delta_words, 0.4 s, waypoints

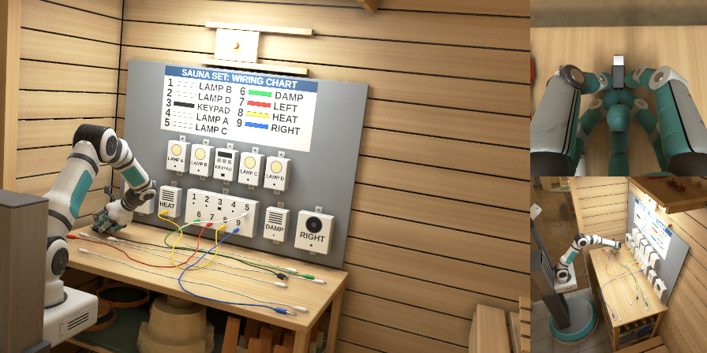R -535 592 1886, -62 74 25, 78 54 31, 18, tips 0 -24 147, 24 -8 147, 5 3 145, 13 -17 93, -5 -3 145. Base. Camera 609, 2 17 98, 99 -11 0

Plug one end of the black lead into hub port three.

R right 0 close 1t500499501i500500500m493493494r500500500l508505494 B500500500
